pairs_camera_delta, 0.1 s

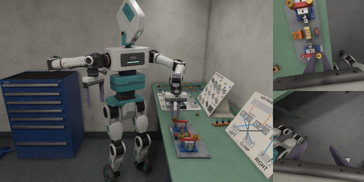R -251 70 1138, 1 96 29, -58 24 -78, 100. L 242 171 1177, 2 96 30, -100 0 4, 23. Base. Camera 602, -2 -96 -29

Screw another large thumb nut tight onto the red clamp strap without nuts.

R: position x=+0 y=+0 z=+0 | L: position x=+0 y=+3 z=+1 rotation rx=-0.1 ry=-0.1 rz=-0.1 grip=+15 | base forward=+0 left=+0 turn_left=+0.0
